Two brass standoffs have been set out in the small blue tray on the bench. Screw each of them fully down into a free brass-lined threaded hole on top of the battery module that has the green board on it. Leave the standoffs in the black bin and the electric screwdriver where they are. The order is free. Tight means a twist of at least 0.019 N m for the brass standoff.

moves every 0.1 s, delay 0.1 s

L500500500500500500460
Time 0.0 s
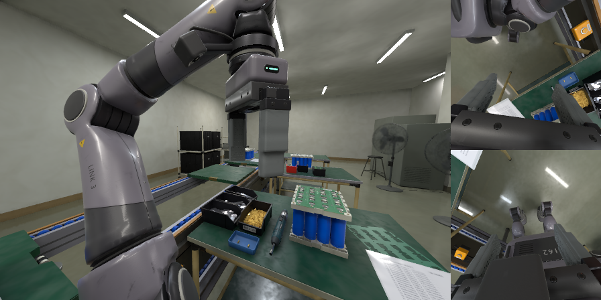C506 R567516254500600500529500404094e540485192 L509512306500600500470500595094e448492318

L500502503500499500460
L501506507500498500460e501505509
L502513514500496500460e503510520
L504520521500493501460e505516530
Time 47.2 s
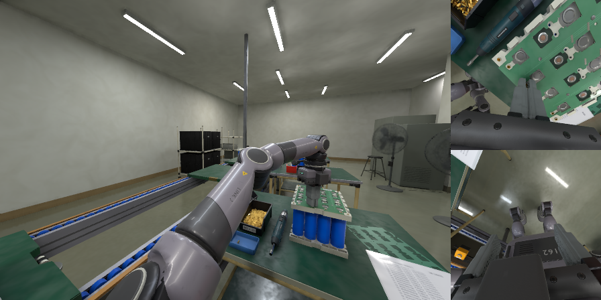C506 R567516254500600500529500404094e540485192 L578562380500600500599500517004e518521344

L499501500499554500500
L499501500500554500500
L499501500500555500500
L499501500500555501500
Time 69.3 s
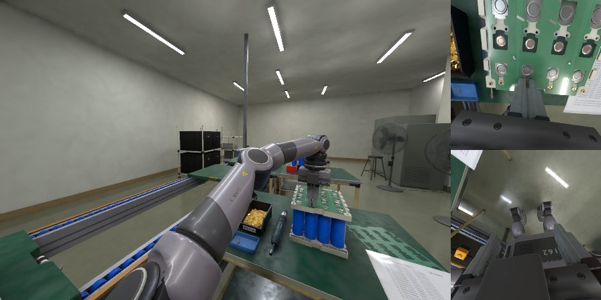C506 R567516254500600500529500404094e540485192 L578562380499600500575500434004e518521344

L499500500499555500500
L499500500499554500500
L499500500500554500500
L499500500500554500500
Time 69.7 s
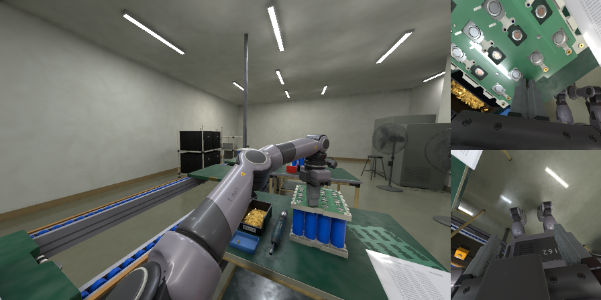C506 R567516254500600500529500404094e540485192 L578562380500600500505500400004e518522344

L499500500500554501500
L499500500500554501500
L499500500499554500500e501505503
L499500500499555500500
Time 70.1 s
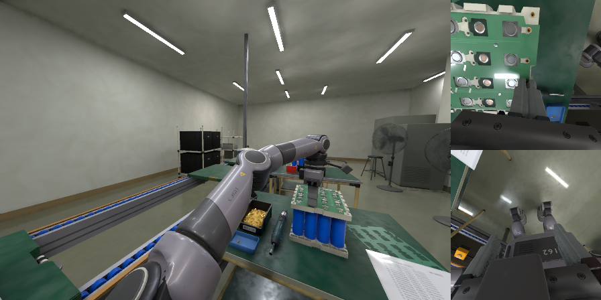C506 R567516254500600500529500404094e540485192 L578562380500600500431500428004e518522345

L499500501500554500500
L499500501500554500500
L499500501500554500500
L499500501500554500500
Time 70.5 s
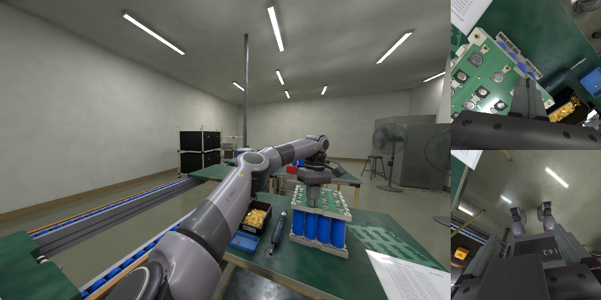C506 R567516254500600500529500404094e540485192 L578562380500600500401500490004e517524346

L499500501500554500500
L499500501500551501500
L499500501501532501500
L499500501501511500500
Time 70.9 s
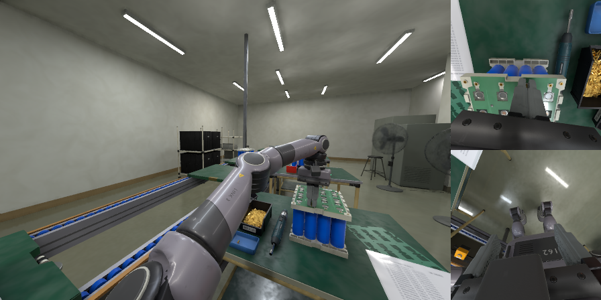C506 R567516254500600500529500404094e540485192 L578562380499600499427500568004e518524345

L499500501500502500500
hold
hold
L499500501500499500510
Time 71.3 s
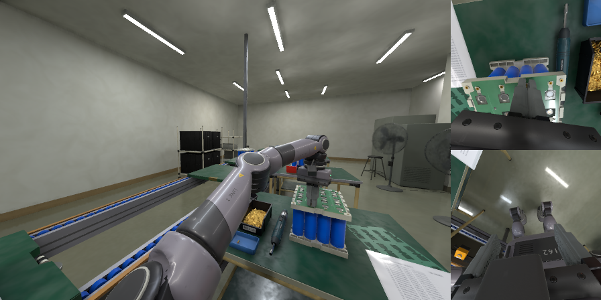C506 R567516254500600500529500404094e540485192 L578562380500600499430500571004e518524345

L499500501500499500508
hold
hold
L500500500501496500500e500502502
L501500499501478500500e500502502
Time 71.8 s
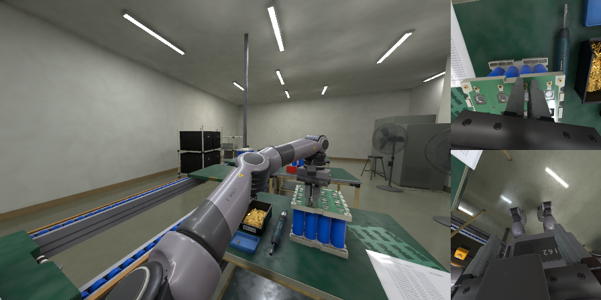C506 R567516254500600500529500404094e540485192 L578562380500600499429500571012e518524345

L501500499500458500500
L501500499500448500500
L500499500500446500500
L500499500500446500500
